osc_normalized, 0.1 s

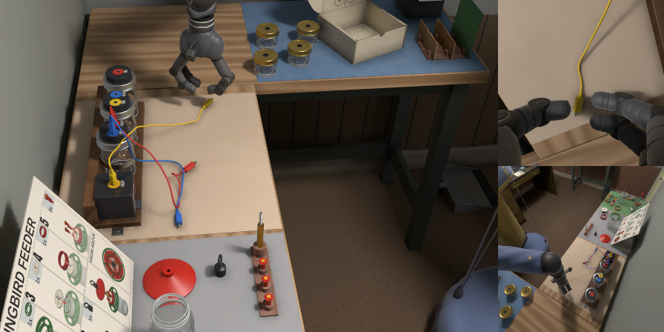R 776 -649 59, 3 1 -100, 68 -73 1, 24, tips 0 -24 158, 15 22 160, -15 23 160. Camera 1262 560 953, -34 -67 -66, -89 45 1

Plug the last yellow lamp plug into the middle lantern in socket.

[-0.004, -0.003, -0.032, 0.000, 0.000, 0.000, 0.69, 0.000, 0.000, 0.000, 0.000, 0.000, 0.000, 0.000, 0.000, 0.000]
